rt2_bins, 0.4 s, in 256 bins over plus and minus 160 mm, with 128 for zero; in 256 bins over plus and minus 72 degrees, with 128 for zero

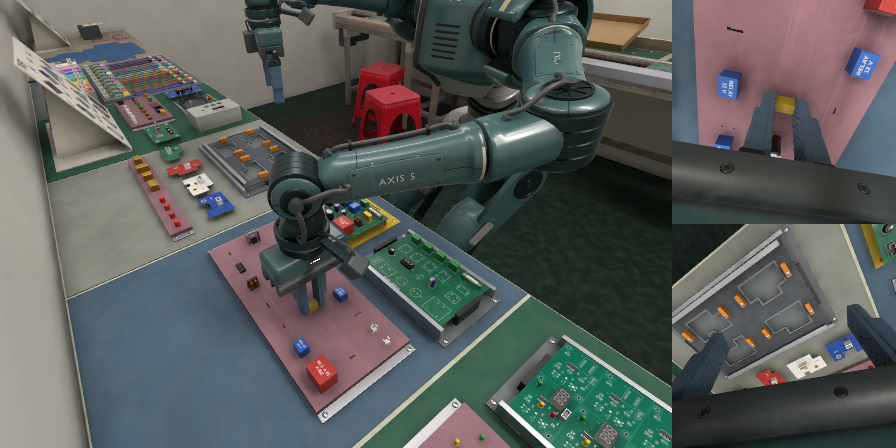R 485 -22 205, 0 0 -100, 0 100 0, 110. L 527 429 30, 0 -1 -100, 94 34 0, 17. Base. Camera 572 768 454, -20 -75 -63, -96 29 -4

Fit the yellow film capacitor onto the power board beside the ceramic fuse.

0 128 128 128 128 128 128 0 127 129 138 128 128 127 232 128 128 128
